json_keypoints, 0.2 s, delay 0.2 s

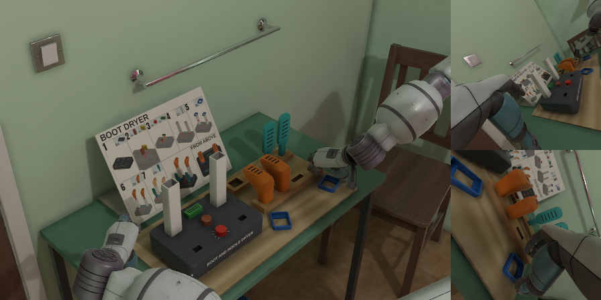R 575 -453 62, -1 -51 -86, 99 -12 6, 64, tips 22 16 153, 30 100 154, 6 100 154. L 867 247 213, 18 -38 -91, -38 82 -42, 119, tips 22 14 152, 30 -130 154, 6 -130 154. Base. Camera 271 1013 1183, 34 -74 -58, -91 -42 0
{"right": {"points": [576.7, -391.5, 165.6, 533.9, -447.3, 59.7, 617.1, -457.8, 65.0], "thumb": [21.8, 15.7, 152.7], "index": [30.2, 100.3, 154.4], "middle": [5.9, 99.9, 154.5]}, "left": {"points": [845.1, 292.2, 321.7, 840.3, 303.8, 183.6, 893.1, 189.3, 242.1], "thumb": [21.6, 13.6, 151.9], "index": [29.9, -129.6, 153.6], "middle": [5.8, -130.2, 154.5]}, "base": [0.0, 0.0, 0.000]}

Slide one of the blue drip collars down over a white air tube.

{"right": {"points": [578.9, -383.8, 137.8, 535.9, -439.6, 32.0, 619.5, -450.2, 37.2], "thumb": [21.9, 15.0, 152.8], "index": [30.1, 100.8, 154.4], "middle": [5.9, 100.1, 154.5]}, "left": {"points": [845.3, 292.4, 321.4, 840.5, 304.1, 183.3, 893.2, 189.5, 241.8]}}
